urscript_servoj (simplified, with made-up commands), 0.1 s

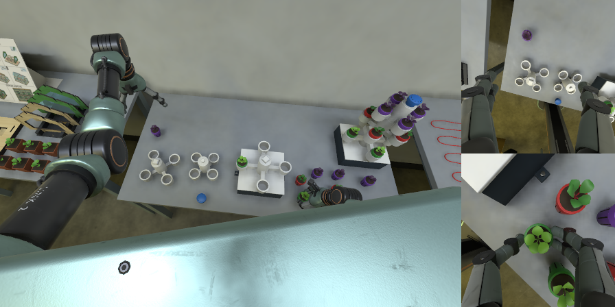R joints -26 26 84 45 -43 43, 291 -364 748, 28 19 -94, 54 -84 0, 40, tips 0 -29 146, 12 28 147, -12 28 147. L joints 51 0 47 0 -98 90, 657 237 1031, 0 0 -100, 0 -100 0, 126, tips 0 75 145, 12 -74 147, -12 -74 147. Torso joints 879. Base. Head -9 63. Camera 116 -10 1621, 45 -7 -89, -15 -99 0
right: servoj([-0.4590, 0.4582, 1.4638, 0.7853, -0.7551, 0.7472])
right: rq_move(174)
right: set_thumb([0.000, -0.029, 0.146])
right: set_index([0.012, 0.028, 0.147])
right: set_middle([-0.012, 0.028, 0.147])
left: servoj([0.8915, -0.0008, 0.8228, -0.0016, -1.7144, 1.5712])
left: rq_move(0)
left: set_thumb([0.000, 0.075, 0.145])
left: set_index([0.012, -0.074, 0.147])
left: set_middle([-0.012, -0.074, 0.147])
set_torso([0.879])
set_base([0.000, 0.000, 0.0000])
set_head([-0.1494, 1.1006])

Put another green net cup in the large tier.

right: servoj([-0.4683, 0.4654, 1.4832, 0.7822, -0.7601, 0.7620])
right: rq_move(206)
right: set_thumb([0.000, -0.020, 0.143])
right: set_index([0.012, 0.021, 0.145])
right: set_middle([-0.012, 0.021, 0.145])
left: servoj([0.8911, -0.0007, 0.8237, -0.0015, -1.7147, 1.5712])
